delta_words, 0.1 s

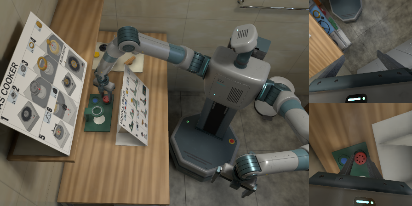R -257 1452 977, 0 100 0, 90 0 -44, 48. L 362 1158 328, 0 100 0, 89 0 -45, 128. Base. Camera 1505, 3 84 54, 100 -4 0

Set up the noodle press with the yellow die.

R right 0 close 9 L left 1 tipaway 0 B500500500
